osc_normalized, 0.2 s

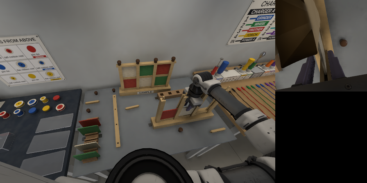R 696 -179 883, -1 0 -100, -90 -43 0, 28. Base. Head 14 48. Camera 246 19 1454, 65 16 -74, 24 -97 0

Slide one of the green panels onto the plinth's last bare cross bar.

[-0.001, 0.001, 0.098, 0.000, 0.000, 0.000, 0.49, 0.000, 0.000, 0.000, 0.000, 0.000]
